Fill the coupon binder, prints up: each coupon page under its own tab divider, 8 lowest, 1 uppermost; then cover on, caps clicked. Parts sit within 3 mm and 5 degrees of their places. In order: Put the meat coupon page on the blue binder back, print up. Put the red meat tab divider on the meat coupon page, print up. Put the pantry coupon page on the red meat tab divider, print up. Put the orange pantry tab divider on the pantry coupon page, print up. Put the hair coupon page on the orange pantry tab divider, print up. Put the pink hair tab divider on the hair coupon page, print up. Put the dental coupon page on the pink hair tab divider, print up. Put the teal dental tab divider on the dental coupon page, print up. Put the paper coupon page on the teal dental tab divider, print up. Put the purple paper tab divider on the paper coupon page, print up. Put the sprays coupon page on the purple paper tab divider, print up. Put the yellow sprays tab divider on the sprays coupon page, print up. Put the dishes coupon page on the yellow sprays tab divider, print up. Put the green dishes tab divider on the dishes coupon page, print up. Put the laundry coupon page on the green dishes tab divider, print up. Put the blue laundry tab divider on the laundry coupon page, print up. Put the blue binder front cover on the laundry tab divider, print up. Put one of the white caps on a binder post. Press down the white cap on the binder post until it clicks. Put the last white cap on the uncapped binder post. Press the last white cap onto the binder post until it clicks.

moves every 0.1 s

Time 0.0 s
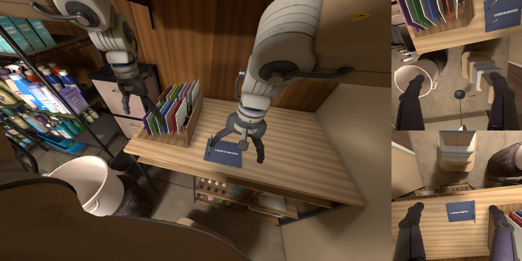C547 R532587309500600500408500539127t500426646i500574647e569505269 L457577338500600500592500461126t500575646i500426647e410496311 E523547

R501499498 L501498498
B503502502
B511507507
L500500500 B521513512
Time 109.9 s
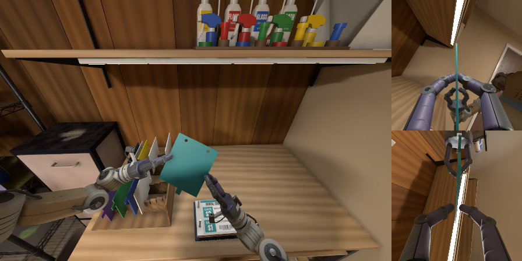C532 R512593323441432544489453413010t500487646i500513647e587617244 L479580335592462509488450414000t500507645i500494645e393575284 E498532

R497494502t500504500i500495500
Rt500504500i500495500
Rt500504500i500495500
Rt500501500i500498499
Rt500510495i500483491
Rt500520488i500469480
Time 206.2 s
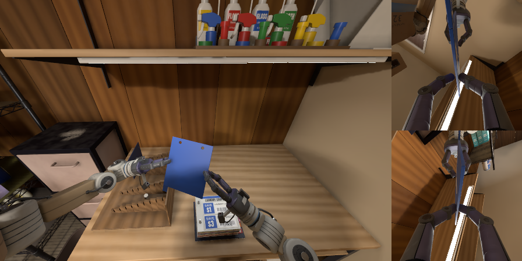C532 R511587323427454551474449418000t500494645i500508646e592616236 L478585335592462486532549581008t500512646i500488647e401584283 E498532

hold
Lt500501500
L500499499
R500499499500500501500 L499499499
L492502500
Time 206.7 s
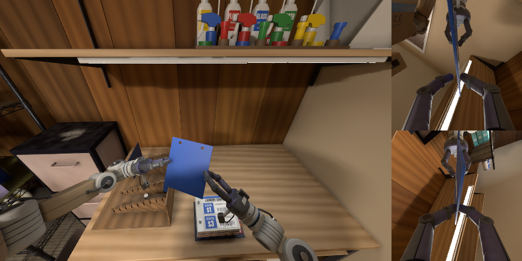C532 R511587323428454551474449418000t500494645i500508646e592616236 L477585335592462486532549581012t500514646i500486647e401584283 E498532

R501499498500501500500 L481506502500499501500
R502501498504502495500 L470510508499495505500
R504504497508504489500 L462513515497490511500
R507508496513508482500 L460513523494485518500
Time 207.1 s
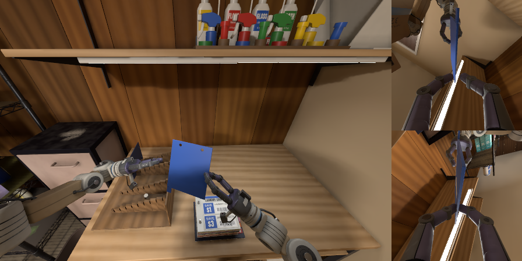C532 R512589322425458551465459416000t500494645i500508646e594615236 L464591341596473497518555582012t500514646i500486647e395582281 E498532

R509511494517510477500 L462512528493480523500
R510513494520512473500 L464511530493477526500
R511513494520512472500 L466511529492477526500
R511515494521512471500 L465511531492476526500
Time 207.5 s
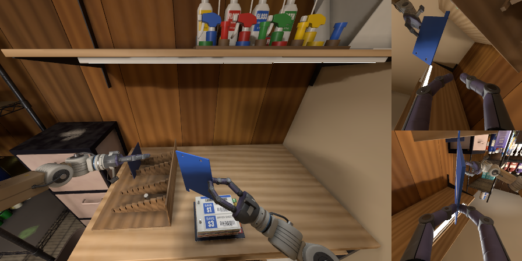C532 R516596320420475555442503418000t500494645i500508646e604611235 L448597355595511531470562573012t500514646i500486647e380568276 E498532

R510517494520512472500 L466511531492477526500
R510521493520512472500e508495486 L466512532492477527500
R509523492521512472500 L467512531492477527500
R508527491521512472500 L467511531492476527500e506471513
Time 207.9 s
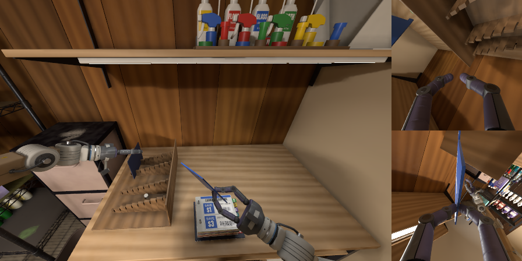C532 R520606318424490564441551437000t500494645i500508646e609609229 L432605370568548556427548548012t500514646i500486647e376555275 E498532

R508531491521513472500 L468511532492476527500
R508534491521513472500 L468512533492477526500
R507537490520512472500 L469513533492477526500
R506539489520512471500 L471514533492477526500
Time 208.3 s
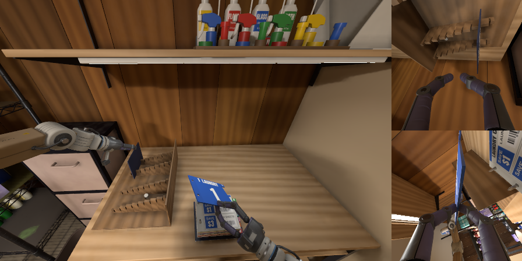C532 R523622314434499575462587468000t500494645i500508646e606609220 L417611385524573564403519515012t500514646i500486647e385546285 E498532

R506541489521512471500 L474516530493478524500
R506541490520512473500 L484518519495485516500
R505540491518511475500 L495519508498493507500
R502535493512508482500 L500514501
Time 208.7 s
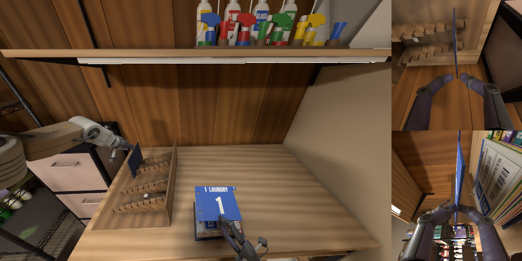C532 R526640310447500585496600497000t500494645i500508646e597611213 L409620392498579561400500497012t500514646i500486647e402547296 E498532

R501524496506503492500
R501513498 L502500498500500501500
hold
hold
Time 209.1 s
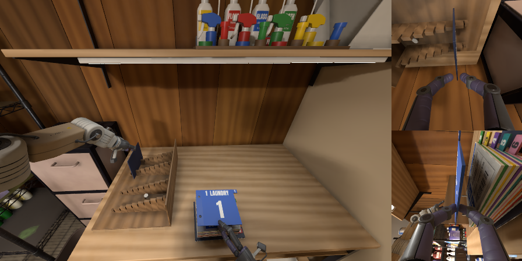C532 R526646310448499586499600501000t500494645i500508646e594613214 L410620392497579561400499497012t500514646i500486647e403548296 E498532

hold
R500499498496500498500 L501506498
R500500498492499496500e511497502 L501514499500500499500
R500502499488499497500 L501517499
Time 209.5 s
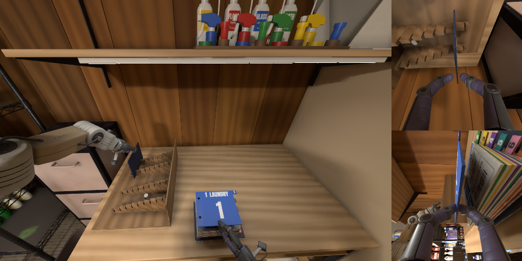C532 R526646310448508585503600493000t500494645i500508646e596612214 L410625392498579561400500496012t500514646i500486647e404550297 E498532

R500503501484499498500 L501516499
R501502501482500499500 L501513499
R501501500482500499500 L500510498
R500501499482500499500 L500504498
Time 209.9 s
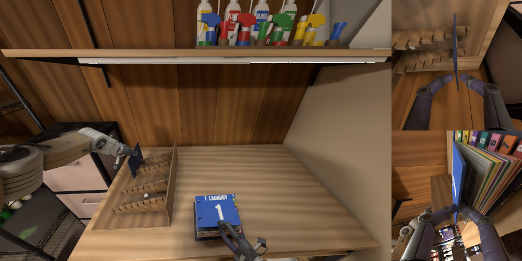C532 R526648310448531580505594467000t500495645i500508646e600611215 L410630392498579561400500497012t500514646i500486647e406555297 E498532

R500500500482500499500
R500500500482500499500t500524485i500461472
R500500500485500499500
R500500500491500499500
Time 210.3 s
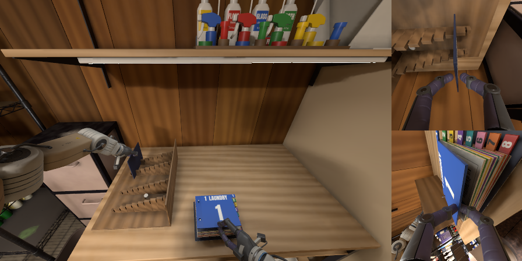C532 R526649310448549571506584446000t500495644i500509647e603611220 L410631392498579561400500496012t500514646i500486647e406555297 E498532

Ri500460470
hold
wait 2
Rt500518490i500467479 Lt500496501i500505500
Rt500506497i500488494 L501499498
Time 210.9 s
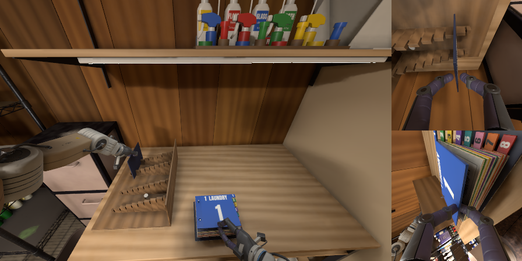C532 R526649310449550570506584445000t500495644i500509647e603611221 L410631392498579561400500496011t500514646i500486647e406555297 E498532

R500498499t500499500i500501500 Lt500496500i500505500
Rt500497500i500503500 Lt500494500i500506500
Rt500495500i500504500 Lt500494500i500505500
Rt500486501i500509499 Lt500499500i500501500
